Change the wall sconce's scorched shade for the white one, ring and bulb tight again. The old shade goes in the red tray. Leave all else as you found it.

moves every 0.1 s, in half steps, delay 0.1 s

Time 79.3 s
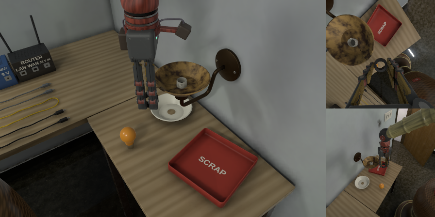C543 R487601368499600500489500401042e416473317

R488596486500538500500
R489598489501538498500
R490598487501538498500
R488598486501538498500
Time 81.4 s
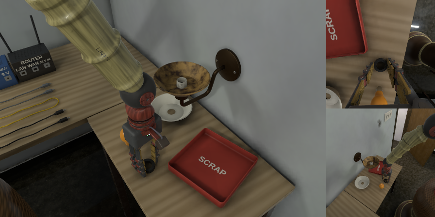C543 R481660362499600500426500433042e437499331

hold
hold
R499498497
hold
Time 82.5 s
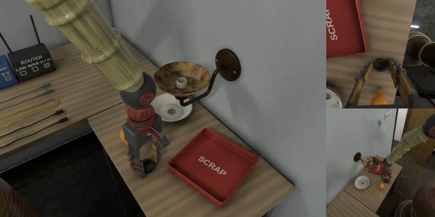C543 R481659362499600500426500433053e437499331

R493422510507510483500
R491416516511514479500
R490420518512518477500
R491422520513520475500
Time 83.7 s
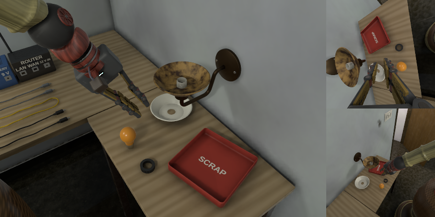C543 R479610376551585515421553468020e392483304

R514436528512518477500e484516487
R511448524511514481500e496502500
R508462517508508486500e498500504
R505478509505504493500
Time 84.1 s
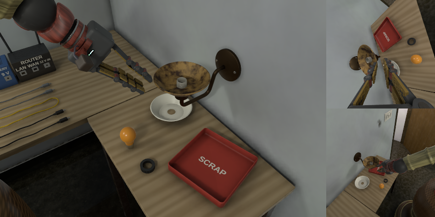C543 R482597382566574515428567482020e387487300

R503488499502502496500
hold
hold
R496498498
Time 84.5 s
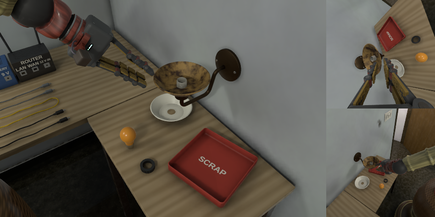C543 R483595384569571515430570485020e387487300

hold
hold
hold
R512512503
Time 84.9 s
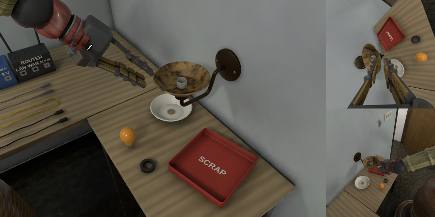C543 R482595384569571515430570485020e387487300

R527526509e524512534
R530532511e530508541
R527526509e525508533
R514512504e514508519
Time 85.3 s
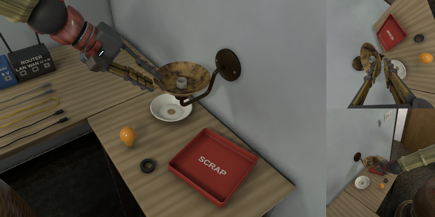C543 R489601387568571515430570485020e392489307

hold
hold
R497496497500500500480
hold
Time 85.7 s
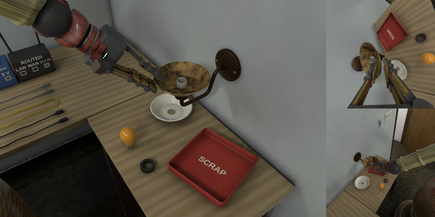C543 R489602386569571515430570485020e393489307

hold
hold
hold
hold
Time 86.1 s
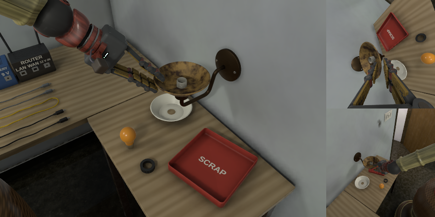C543 R489602387568571515430570485017e393489308

hold
hold
hold
hold
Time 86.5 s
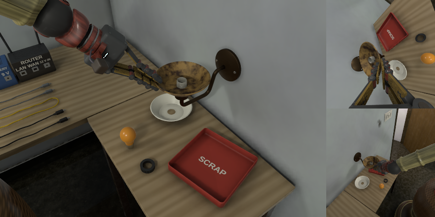C543 R489602387568571515430570485004e393489308

R497496497
hold
hold
hold
R499474497
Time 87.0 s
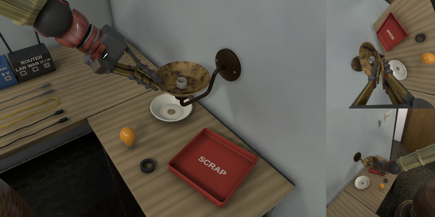C543 R489602387568571515430570485003e393489308

R501454492
R515454470502502501500
R534468445500506500500
R549488427500506500500
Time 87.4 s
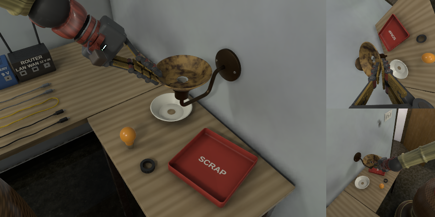C543 R490595384568572515430570485003e391485305

R555506423501506498500
R553536431499508497500
R548560444499508497500
R543580462499508497500e546540530
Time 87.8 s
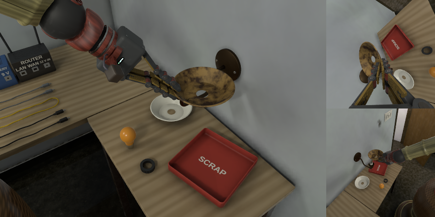C543 R503599368569572511429570489003e395488303

R537588475501508498500e556540541
R531594483501508498500e562542544
R527596488501506498500
R525594491501504498500
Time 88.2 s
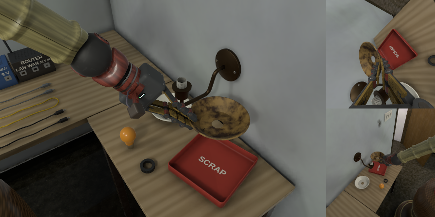C543 R511617363569572507428569493003e404494310

R522592490501504498500
R517588490501504498500
R513582495501504498500
R505564498
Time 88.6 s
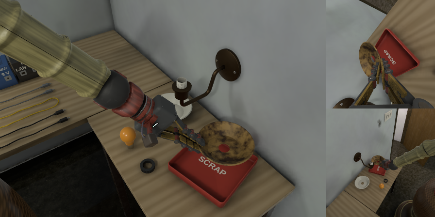C543 R516638361569572505428570495003e413508316

R498544499
R496518500
hold
hold
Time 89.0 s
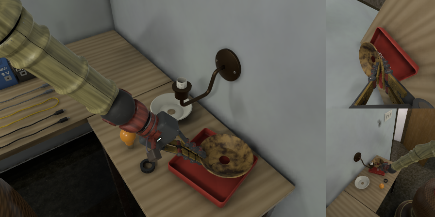C543 R517649360570572504428570496003e419515320

hold
hold
hold
R496496498
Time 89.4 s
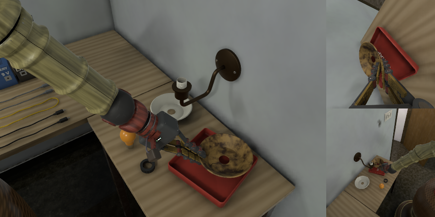C543 R517649361570572504428570496003e419515320

R492498499
R490498498501500498500
R487496499
R487496499
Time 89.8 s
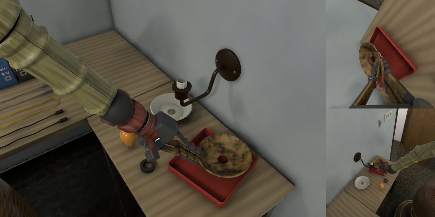C543 R516649361570571504429570496003e418514320

R487498499
R492500499
R496504498
R499506497
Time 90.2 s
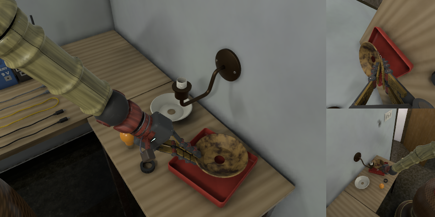C543 R514649361570571504429570496003e418514321

R499508497
R499508497
R499506497
R499506497
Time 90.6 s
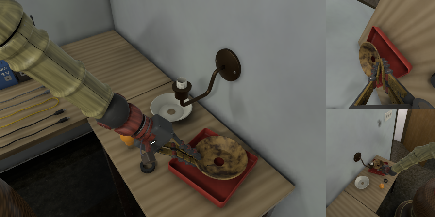C543 R514652361570571504429570496003e419516321

R499508497
R499508497
R499506497
R498506499
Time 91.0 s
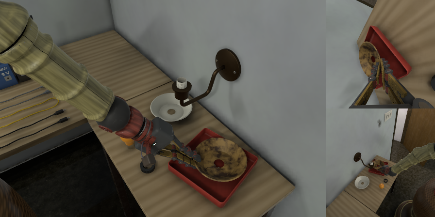C543 R514654361570571504429570496003e420517322

R496504498
R499502497
R499500497
R499502497
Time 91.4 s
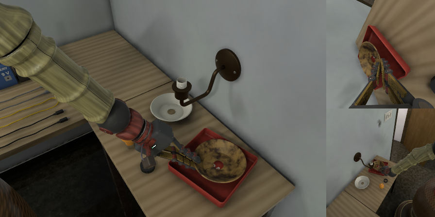C543 R514656361570571504429570496003e421518323

R499502497
R499496497
hold
hold
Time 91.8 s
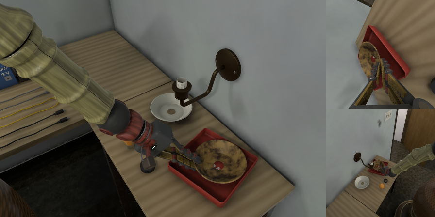C543 R514656361570571504429570496003e421518323

hold
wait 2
R498496499500500500510
R498496499500500500507
hold
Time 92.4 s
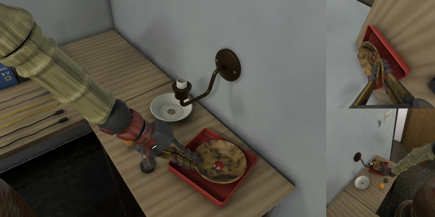C543 R514656361570571504429570496003e421518323

hold
hold
hold
hold
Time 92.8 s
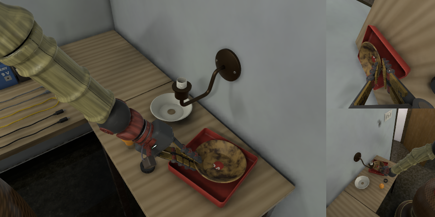C543 R514656361570571504429570496013e421518323

hold
R485482496
R469466496500500500503
R457454503500498500500
